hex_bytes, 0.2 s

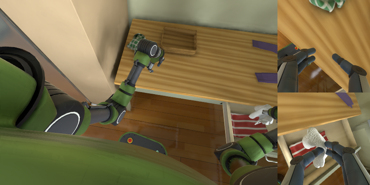R 740 695 185, 55 82 17, 79 -44 -43, 0, tips 0 -8 142, 12 10 146, -12 9 145. L 103 688 498, 2 100 5, 82 -4 57, 43, tips 0 31 145, 12 -29 147, -12 -29 146. Base. Head 21 65. Camera 1543, 0 91 42, 100 0 0

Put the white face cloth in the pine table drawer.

7939D998587573973AFF88008008008008008008008008007FD8027FF800800800A92800800800800800800800800800800800800800800
